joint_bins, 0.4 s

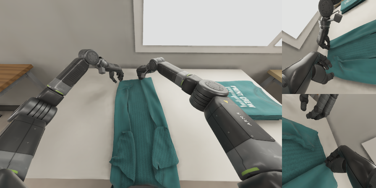R joints 85 7 -82 41 85 -41 -21, 720 -4 827, 19 0 -98, 65 75 12, 0, tips 15 48 123, 22 55 127, 4 45 122, -13 47 122, -28 49 109. L joints 73 31 -52 73 77 -71 -26, 629 153 887, 5 -1 -100, -56 82 -3, 16, tips 15 -31 125, 21 -62 125, 4 -62 125, -12 -63 122, -28 -65 109. Torso joints 225. Base. Head 0 42. Camera 131 1 1310, 67 0 -75, 0 -100 0

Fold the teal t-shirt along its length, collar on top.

128 127 128 126 127 129 130 0 128 128 128 128 128 128 128 128 128 128 128 128 128 128 128 128 128 128 128 128 128 128 44 128 128 128 128 128 128 128 128 128 128 128 128 128 128 128 128 128 128 128 128 128
